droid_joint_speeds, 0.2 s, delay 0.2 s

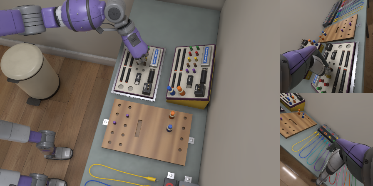R joints 24 33 -12 144 21 -103 33, 362 -192 129, -10 0 -99, 99 0 -10, 96, tips 15 -12 123, 21 106 124, 4 106 125, -13 107 122. L joints 41 41 -2 79 68 -71 -62, 516 373 40, 11 8 -99, -64 77 0, 0, tips 15 -38 125, 16 -57 126, 6 -44 66, -10 -42 59. Torso joints 449. Base. Camera 572 -119 914, -4 37 -93, 100 7 -2

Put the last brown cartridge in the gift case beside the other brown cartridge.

[0.00, 0.00, 0.00, 0.00, 0.00, 0.00, 0.00, 0.00, 0.000, 0.000, 0.000, 0.000, 0.000, 0.000, 0.000, 0.000, 0.000, 0.000, 0.000, 0.000, 0.00, 0.00, 0.00, 0.00, 0.00, 0.00, 0.00, 1.00, 0.000, 0.013, 0.001, 0.000, -0.010, 0.001, 0.000, -0.003, 0.006, 0.000, 0.005, 0.006, 0.000, 0.000, 0.000, 0.00]
